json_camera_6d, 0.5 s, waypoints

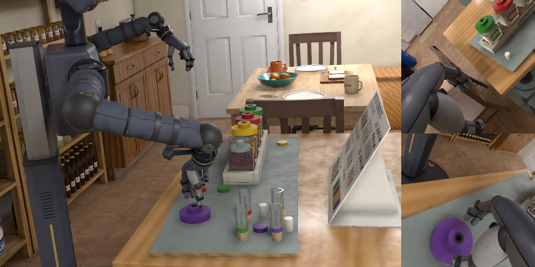R -18 176 1559, 9 96 27, -37 -22 90, 59, tips 15 10 124, 24 84 126, 6 84 126, -10 40 66, -21 39 59. L -84 -274 2362, 9 96 28, -89 -5 45, 56, tips 16 -11 124, 23 -82 126, 6 -82 125, -10 -40 66, -21 -39 59. Base. Camera 669, -8 -96 -28
{"right": {"position": [-0.018, 0.176, 1.559], "rotation": [-0.925, 0.178, -0.335, -0.369, -0.224, 0.902], "gripper": 0.059, "thumb": [0.015, 0.010, 0.124], "index": [0.024, 0.084, 0.126], "middle": [0.006, 0.084, 0.126], "ring": [-0.010, 0.040, 0.066], "little": [-0.021, 0.039, 0.059]}, "left": {"position": [-0.084, -0.274, 2.362], "rotation": [-0.448, 0.288, -0.847, -0.890, -0.051, 0.453], "gripper": 0.056, "thumb": [0.016, -0.011, 0.124], "index": [0.023, -0.082, 0.126], "middle": [0.006, -0.082, 0.125], "ring": [-0.010, -0.040, 0.066], "little": [-0.021, -0.039, 0.059]}, "base": [0.000, 0.000, 0.000]}

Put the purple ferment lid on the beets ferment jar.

{"right": {"position": [-0.018, 0.196, 1.565], "rotation": [-0.929, 0.171, -0.328, -0.362, -0.233, 0.903], "gripper": 0.046, "thumb": [0.015, 0.017, 0.124], "index": [0.024, 0.077, 0.125], "middle": [0.006, 0.077, 0.125], "ring": [-0.010, 0.040, 0.066], "little": [-0.021, 0.039, 0.059]}, "left": {"position": [-0.084, -0.274, 2.362], "rotation": [-0.448, 0.288, -0.847, -0.890, -0.051, 0.453], "gripper": 0.056, "thumb": [0.016, -0.011, 0.124], "index": [0.023, -0.082, 0.125], "middle": [0.006, -0.082, 0.125], "ring": [-0.010, -0.040, 0.066], "little": [-0.021, -0.039, 0.059]}, "base": [0.000, 0.000, 0.000]}
